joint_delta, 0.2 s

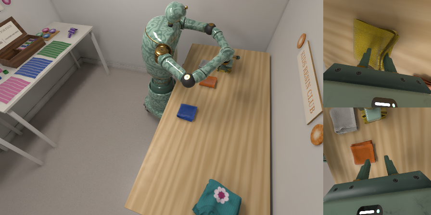R joints 98 46 -66 96 -118 115 107, 549 -195 985, 3 34 -94, 100 -8 0, 40. L joints 102 -5 -100 57 124 -120 97, 582 24 838, 3 34 -94, -9 -94 -34, 34. Torso joints 219. Base. Camera 451 -1263 1894, -22 56 -80, 96 26 -8

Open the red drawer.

L498530538534489543480500 B500500500
